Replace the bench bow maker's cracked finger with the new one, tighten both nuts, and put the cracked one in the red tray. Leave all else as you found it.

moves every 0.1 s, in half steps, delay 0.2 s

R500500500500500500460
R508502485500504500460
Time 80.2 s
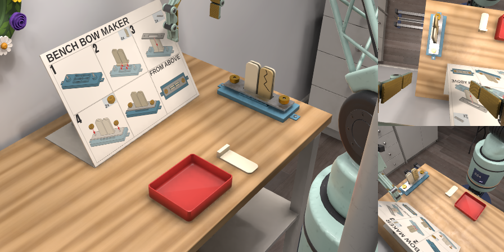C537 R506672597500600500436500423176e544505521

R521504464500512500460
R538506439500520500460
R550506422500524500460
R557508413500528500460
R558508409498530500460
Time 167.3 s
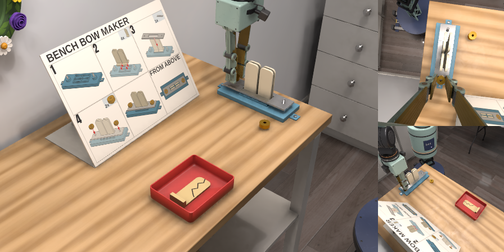C537 R536704589500600501436501423031e603522582

R508500485
R519500466
R528500472
R529498501
R499498537
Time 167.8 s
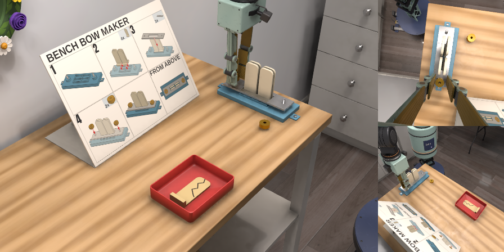C537 R539704585500600501436501423038e605521579

R452498560
R433502547499500498500
R452502513
R498502468
R546500441
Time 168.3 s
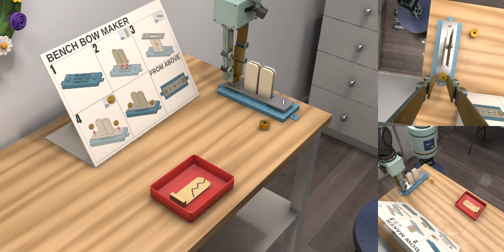C537 R533704593500600500436500423038e602523584

R565498452
R550500488
R504500534
R452500560
R435500548
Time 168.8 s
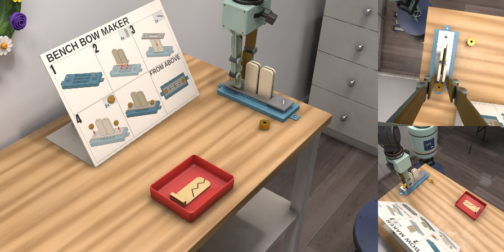C537 R541704586500600502436501423037e605520579

R452500513
R496500468
R546500439
R566500450
R550500488
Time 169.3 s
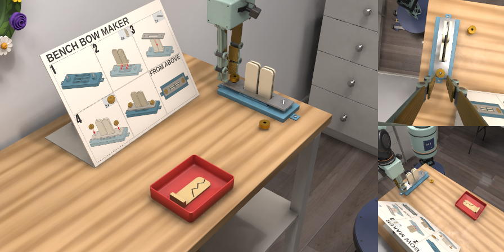C537 R532704591501600500436501423039e601525583

R504500534
R452500560
R433500547
R452500513
R498500467
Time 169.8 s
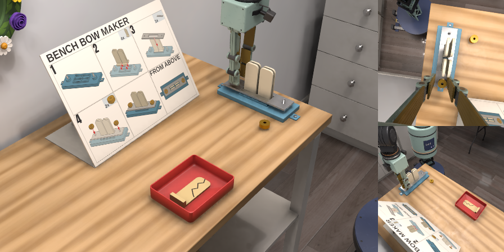C537 R537704590499600501436500423038e603522582

R546502439
R565500452
R548500489
R504500532
R454500561
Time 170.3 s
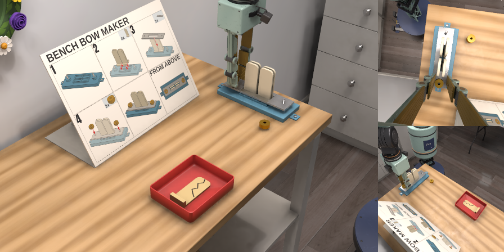C537 R539704586500600501436501423038e604522579

R435500548
R452500513
R498500468
R546502439
R566502450
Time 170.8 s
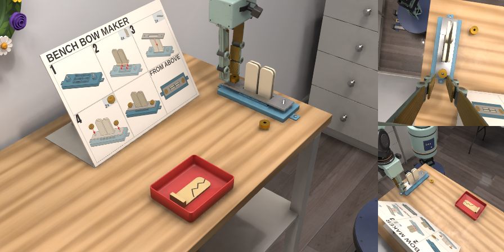C537 R531704592501600499436500423037e601525583

R550500488
R504500534
R452500560
R433502547
R452502513
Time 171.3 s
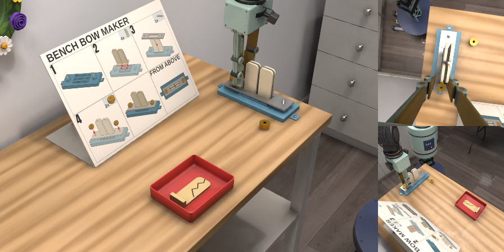C537 R540704588499600501436500423039e605521581

R498500467
R547500442
R565500452
R550500488
R509500529
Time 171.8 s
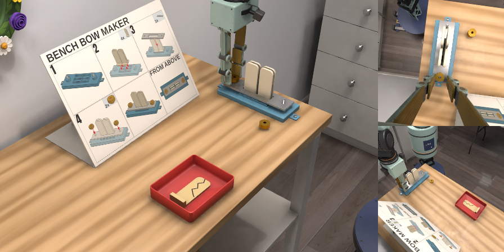C537 R537704586501600501436501423038e604522579

R465500551
R445500538
R457500508
R486500482
R516502483
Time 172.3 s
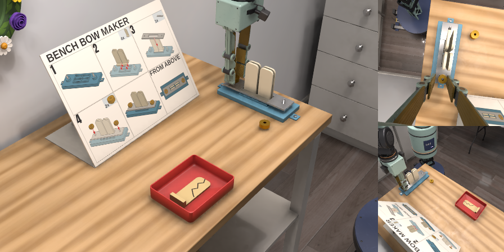C537 R535704592500600500436500423038e602523583

R525502492
R516500496
hold
hold
R500500498
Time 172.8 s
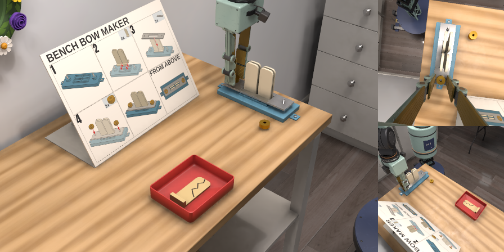C537 R536705589500600501436500423037e603523582

R506500485
R512500476
R519500490
R515500514
R492500533
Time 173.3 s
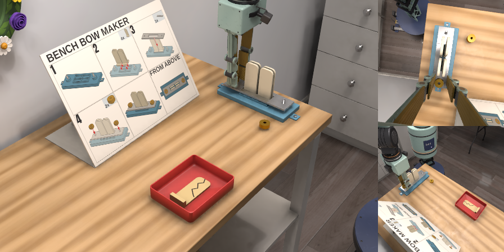C537 R538705587500600501436501423037e604522580

R466500539
R460502519
R475502492
R506500467
R534500463
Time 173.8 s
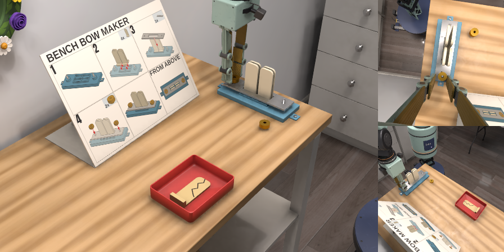C537 R533705592501600500436500423038e601524584

R540498479
R525498508
R494500533
R464502538
R460502519
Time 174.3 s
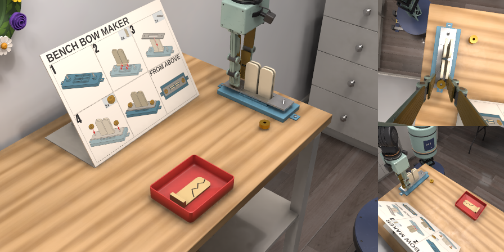C537 R538705589499600501436500423038e604522582

R475502492
R506500467
R534500463
R542498480
R527498507
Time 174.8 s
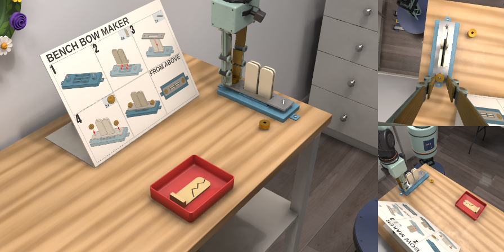C537 R535705589501600501436501423038e601524582

R500500518
R478502513498494500500
R478502507500466500500
R491500502500436500500
R498498500500422500500
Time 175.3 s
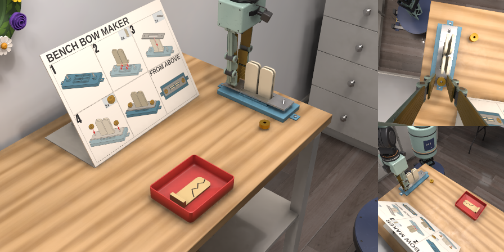C537 R536705589500600500439500420037e603522582

R500500500500418500500
R500502500500420500500
R500500500500446500500
R500500500500478500500
hold
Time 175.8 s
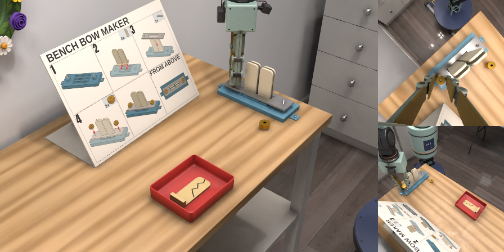C537 R536705589500600500508500400037e602523582

hold
R500500500500502500462
R500500500500508500500
R500500500500532500500
R500500500500556500500
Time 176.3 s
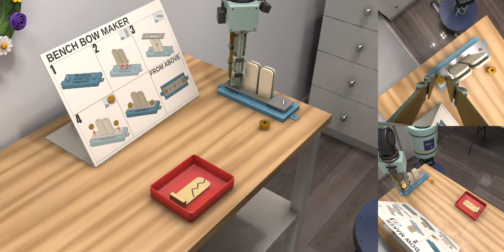C537 R536705589500600500507500400037e602523582

R500500500500568500500
R500500498498568500500
R500500500500492500500
hold
hold
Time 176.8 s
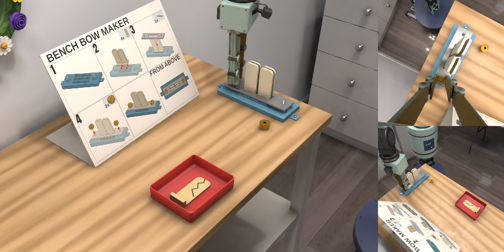C537 R536705589500600500463500407029e603523582

hold
hold
R500500500500520500500
R500500500500536500500
R500500500500530502500
R500500500500514502500
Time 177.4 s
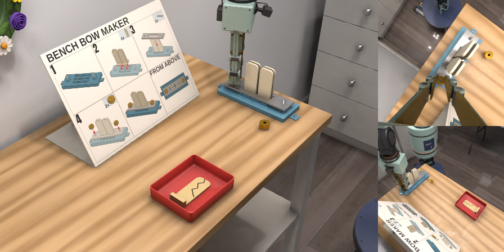C537 R536705589500600501472501404028e602523582

R500500500500506500500
hold
hold
R500500500502502500510
hold
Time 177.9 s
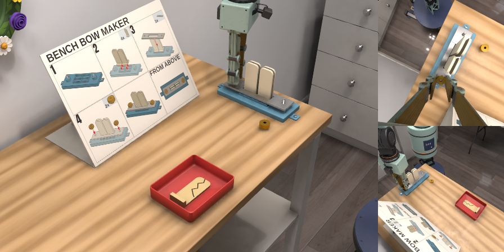C537 R536705589500600500464500407028e602523582

R500500500500502500500
hold
R498496500
R497478497
R490462489500502500500
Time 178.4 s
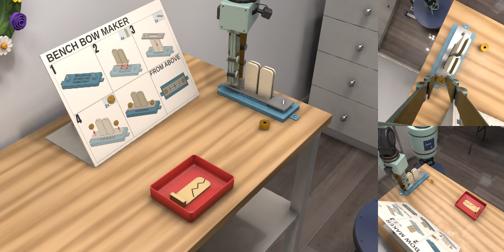C537 R536705589500600501463500407038e603523582

R473468467500506500500
R457488442500512500500
R467502418500516500500
R497504404500518500500
R534506403500516502500
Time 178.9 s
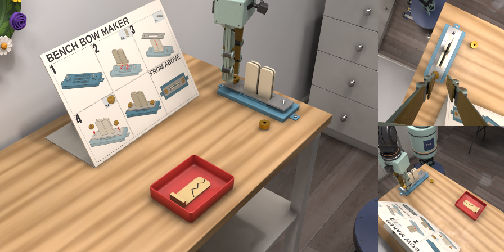C537 R531699583499600501458500409038e604521577

R560508408498516501500
R576506412496516501500
R577506416496514499500
R571510423496514499500
R560514434496512499500
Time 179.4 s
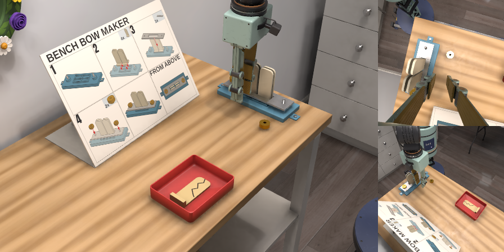C537 R542701556499600501444500417038e609518560

R540522456497510497500
R522528479497508497500
R508520492
hold
R500500500
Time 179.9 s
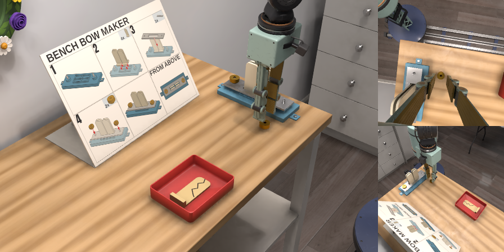C537 R553705544499600501437500423038e610517553

hold
hold
hold
R500514500
R502528500
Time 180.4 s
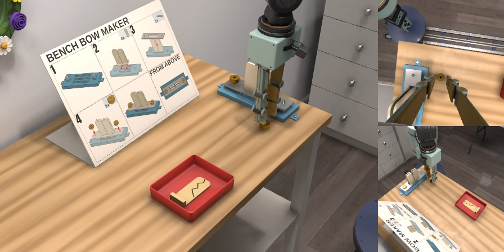C537 R553706544499600500436499423038e609518553

R500534502
R502526500
R500514500
hold
hold
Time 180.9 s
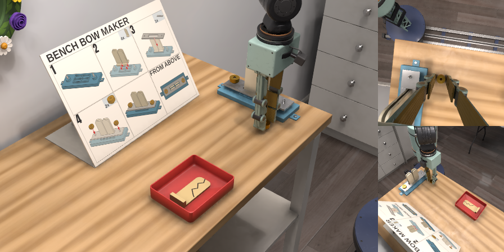C537 R553712544500600500436500423038e605521553

hold
hold
R500500500500502500483
hold
hold
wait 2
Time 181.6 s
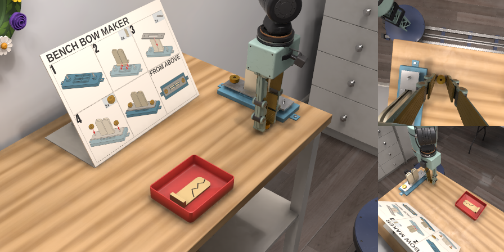C537 R553713544499600500436499423035e605522553

hold
R500500500500500500493
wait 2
R500484500500490500500
R500468500500480500500
R503452503500472500500
R506448508500468498500
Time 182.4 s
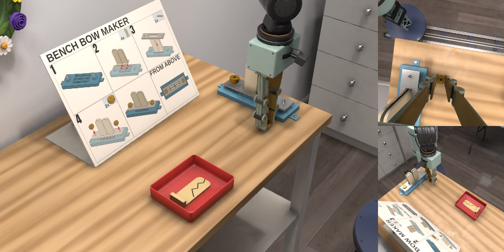C537 R553711544499600500439499420027e605521553

R513454516500466498500
R519464523500466498500
R529480534500466500500
R535488542500464500500
R540496547500464498500
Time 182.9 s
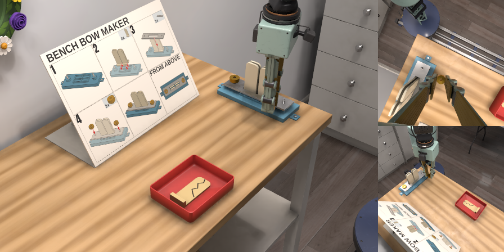C537 R556699548499600500466499406027e615513556

R541498549502466499500
R538502547502468499500
R534504539502470499500
R519508523503474497500
R508510508503480497500
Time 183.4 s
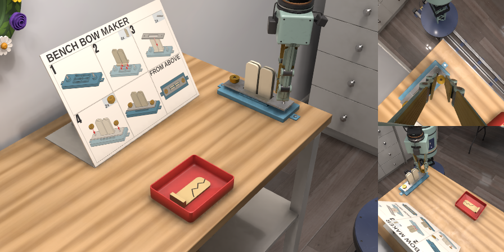C537 R567699560498600499497499400027e620509564

R500508500502490499500
R500502500
hold
hold
hold
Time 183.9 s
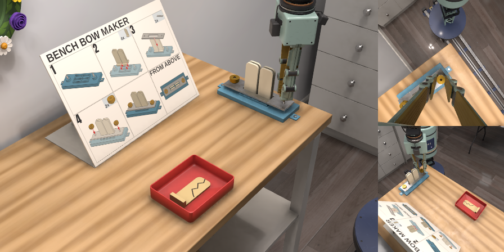C537 R568700562500600500509500400027e620509565

R500502500
R500504500
R500506500
R500510500
R500512500
R502512500
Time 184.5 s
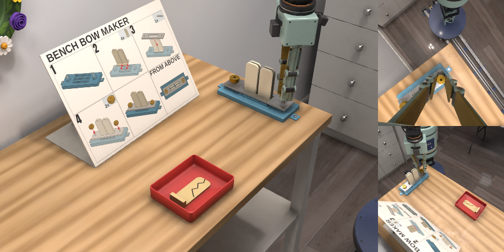C537 R568701562500600500509500400027e619510565

R502508500
hold
R500500500
hold
hold
hold
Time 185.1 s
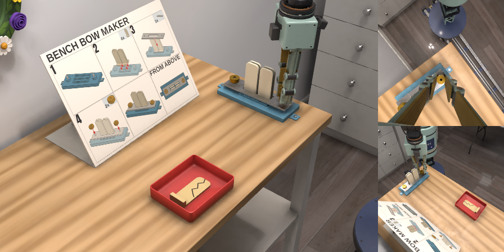C537 R568703562500600500509500400027e617511565

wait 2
R502500500500532500500
R502500500500566500500
R502500500500582500500
R502500500500582500500
R502500500500580500500
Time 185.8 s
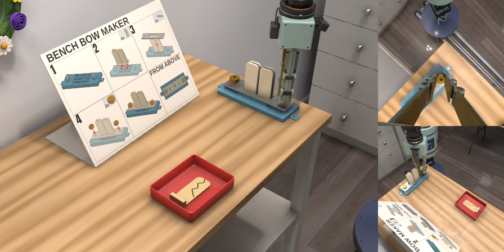C537 R568703562499600500478500402027e617511565

R502500500500554500500
R502500500498522500500
hold
hold
R502500499500500500511
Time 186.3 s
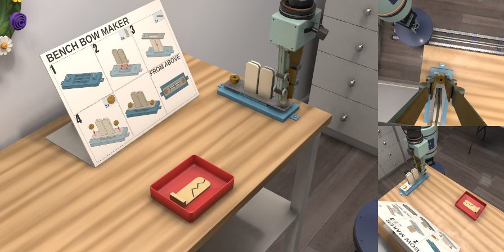C537 R568703562499600500436499423027e617511565

hold
hold
R500500500
R500500500
R511500482
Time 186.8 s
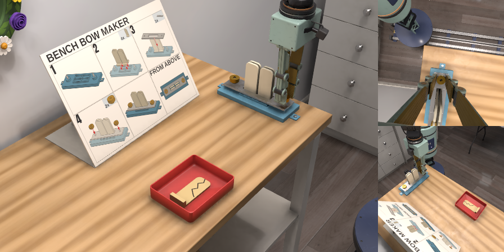C537 R569703562499600500436499424038e617511565

R522500462
R529500476
R526500511
R489500545
R446500561
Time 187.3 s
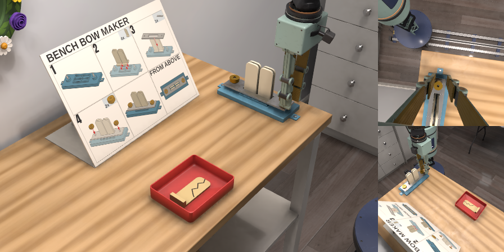C537 R573703558499600500436500423038e619510563

R436502542
R458502502
R508500459
R554500439504500501500
R564500458
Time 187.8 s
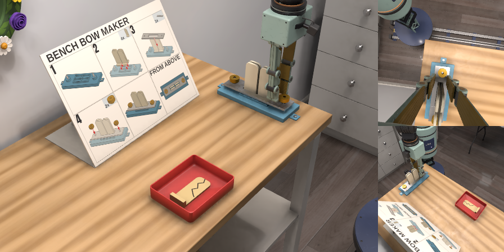C537 R564703566500600498436499423038e615513568

R542500498
R494500542
R448500561
R438502542
R458502502
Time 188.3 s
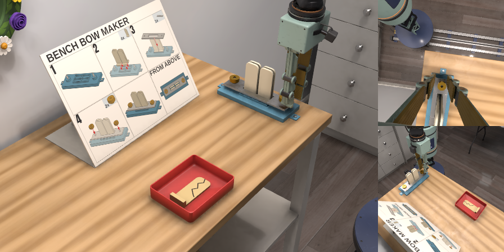C537 R571703562499600500436499423039e617511566

R508500461
R554500441
R564500458
R544500498
R493500544
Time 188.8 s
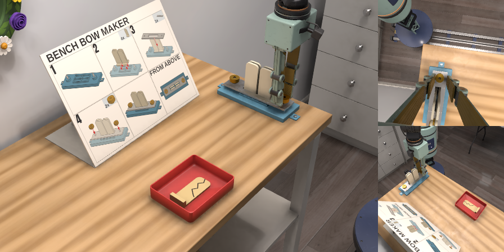C537 R569704560500600500436500423039e617512564

R448500561
R436502542
R458502504
R508500461
R554500439
